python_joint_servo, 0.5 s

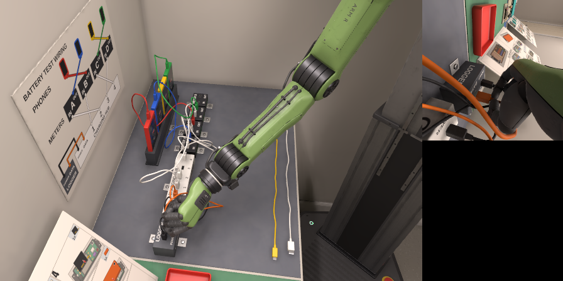R joints 9 11 56 2 -60, 587 -315 77, 60 -64 -48, 73 68 1, 0, tips 17 41 105, 19 56 107, 6 45 62, -10 43 56. Torso joints 925. Base. Camera 808 88 824, -47 -50 -73, -72 69 0
arm.servo_j([0.165, 0.189, 0.981, 0.031, -1.040])
arm.gripper.move(0.000)
arm.move_thumb(0.017, 0.041, 0.105)
arm.move_index(0.019, 0.056, 0.107)
arm.move_middle(0.006, 0.045, 0.062)
arm.move_ring(-0.010, 0.043, 0.056)
torso.move(0.925)
base.move(0.000, 0.000, 0.000)

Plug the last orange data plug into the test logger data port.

arm.servo_j([0.173, 0.187, 0.924, 0.063, -1.045])
arm.move_thumb(0.019, 0.049, 0.101)
arm.move_index(0.021, 0.047, 0.102)
arm.move_middle(0.006, 0.045, 0.063)
arm.move_ring(-0.010, 0.042, 0.056)
